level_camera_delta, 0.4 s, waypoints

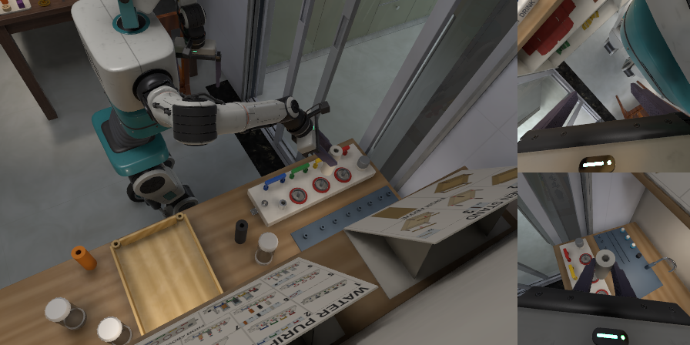R 305 894 623, 68 74 -3, -4 0 -100, 37. L -131 936 946, 1 100 0, -100 1 2, 128. Base. Camera 1164, 8 85 52, 100 -9 0

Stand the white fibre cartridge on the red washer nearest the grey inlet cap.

R596595570500499499492 L500500500500500500500 B500500500
